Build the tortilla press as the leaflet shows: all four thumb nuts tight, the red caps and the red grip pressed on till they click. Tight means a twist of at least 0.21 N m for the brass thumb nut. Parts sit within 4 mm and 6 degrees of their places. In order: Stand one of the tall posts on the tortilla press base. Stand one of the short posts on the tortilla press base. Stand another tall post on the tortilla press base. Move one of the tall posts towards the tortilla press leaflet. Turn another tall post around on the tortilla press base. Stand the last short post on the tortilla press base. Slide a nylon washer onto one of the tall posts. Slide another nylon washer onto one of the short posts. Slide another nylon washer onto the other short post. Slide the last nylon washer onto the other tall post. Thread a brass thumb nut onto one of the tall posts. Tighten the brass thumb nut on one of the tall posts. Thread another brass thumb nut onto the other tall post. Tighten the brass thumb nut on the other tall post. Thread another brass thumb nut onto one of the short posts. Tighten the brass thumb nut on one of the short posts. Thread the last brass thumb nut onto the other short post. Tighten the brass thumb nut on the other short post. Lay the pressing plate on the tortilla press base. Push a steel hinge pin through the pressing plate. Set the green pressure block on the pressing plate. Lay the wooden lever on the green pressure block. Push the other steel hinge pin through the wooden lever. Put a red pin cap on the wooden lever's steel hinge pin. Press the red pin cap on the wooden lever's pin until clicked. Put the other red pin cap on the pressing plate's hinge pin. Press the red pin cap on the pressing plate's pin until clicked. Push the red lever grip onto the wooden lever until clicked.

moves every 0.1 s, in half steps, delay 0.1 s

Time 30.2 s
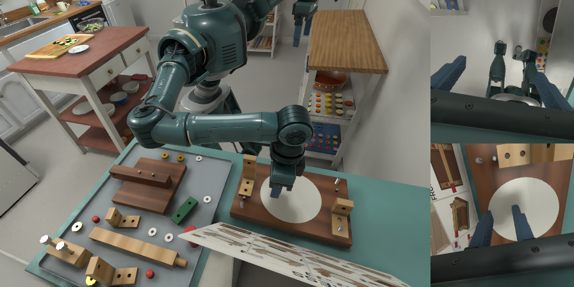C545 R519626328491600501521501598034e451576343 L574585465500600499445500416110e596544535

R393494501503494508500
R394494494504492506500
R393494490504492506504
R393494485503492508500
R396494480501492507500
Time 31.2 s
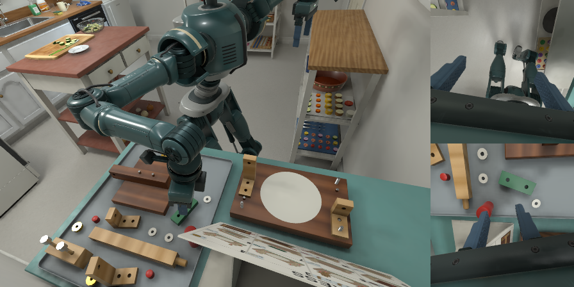C545 R462622316478598502508500600042e414573360 L574585465500600499445500416110e596544535

R407494450499494506504e477502520
R408494446499492506500
R411494441499492506500
R415494438498494508500
R416494434498494508503
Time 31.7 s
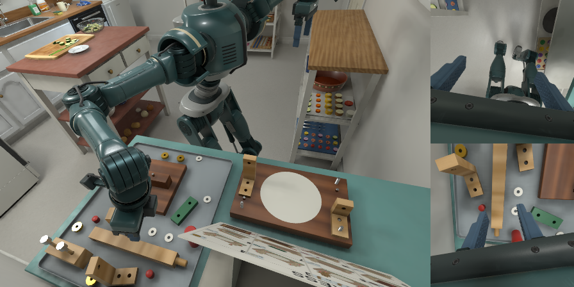C545 R437620301473596501502500600046e411573363 L574585465500600499445500416110e596544535

R417498433499494506500
R426504437499494506500
R444512455
R467516472498496504500
R486510488
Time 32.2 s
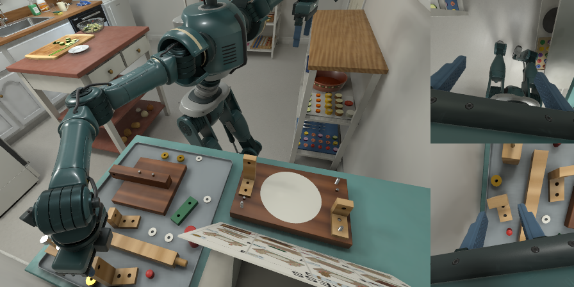C545 R420622287469595500497499600049e415573359 L574585465500600499445500416110e596544535

hold
hold
hold
hold
R496514498498502499500
R492530498
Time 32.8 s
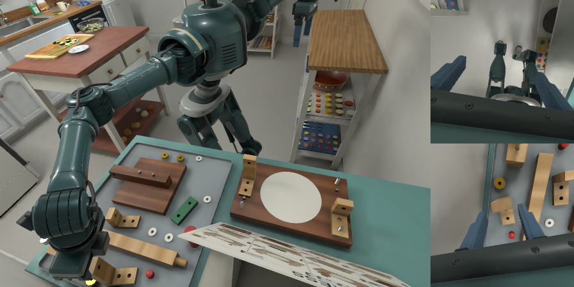C545 R419622287468595499497500600049e415573359 L574585465500600499445500416110e596544535

R486544497
R485550499e496508500
R487540500
R494522499
R497508501
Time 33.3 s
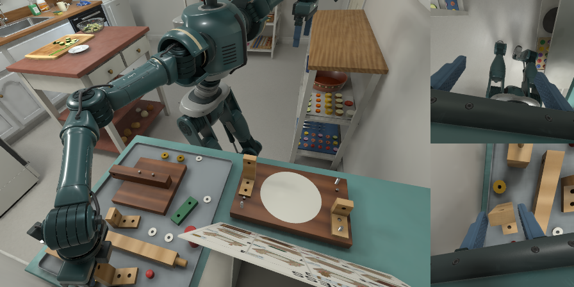C545 R416633287469595499497500600049e415574360 L574585465500600499445500416110e596544535

R500502500
hold
R500500500500500500460
R500500500500500500460
R500500500500500500460
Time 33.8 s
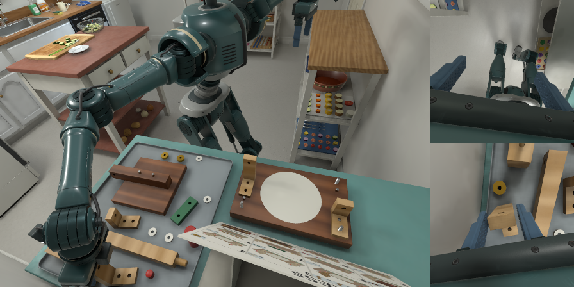C545 R416634287469595499497500600037e415574360 L574585465500600499445500416110e596544535

R500500500500500500463
hold
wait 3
R504476511500506500500
R510452525500512500500
R520442550500522500500
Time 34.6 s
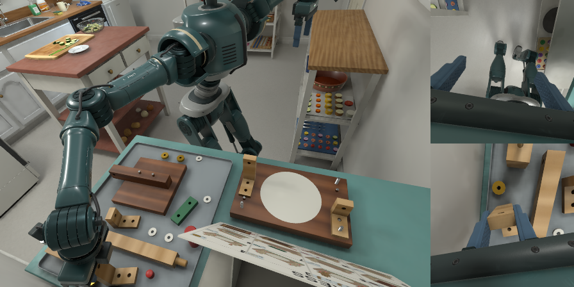C545 R416631288469595500500500600035e413573361 L574585465500600500445500416110e596544535

R530442570501530498500
R534450579503536499500
R536458580503538499500
R539466575503538499500e482478522
R542474570503538499500e485472522
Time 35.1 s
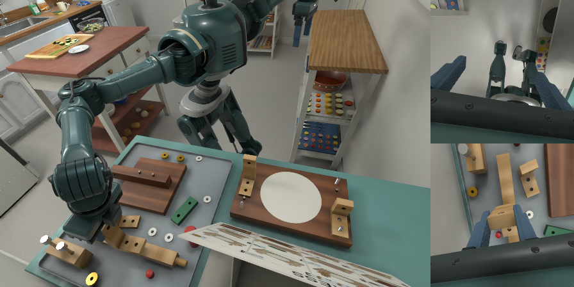C545 R425617307470595508530501595035e405570369 L574585465500600500445500416110e596544535

R546482565503538499500e489472517
R550488562503538499500e493472514
R551494559503538499500e501466507
R554496553503538499500e501468507
R557498548503538499500e506468501
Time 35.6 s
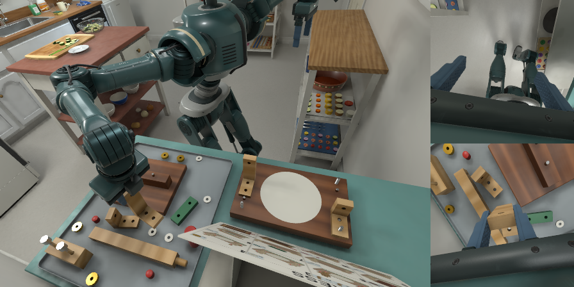C545 R437613324475595518561501579035e404561373 L574585465500600500445500416110e596544535

R558500544503538499500e510466498
R560502541501538498500e513466495
R562500537501538498500e513480491
R565500532501538498500
R567500526501538498500
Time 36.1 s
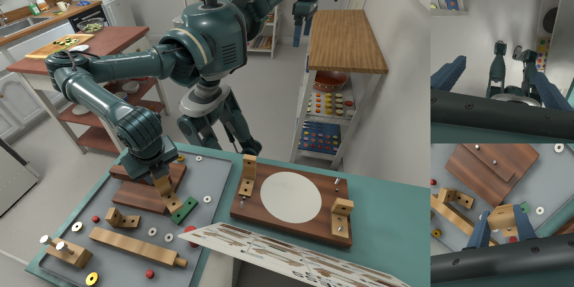C545 R453613336483595526585501553035e407555371 L574585465501600499445500416110e596544535

R569500523503536499500
R571498519502536501500
R573498516502538501500
R573498511501538498500
R577498507501536498500
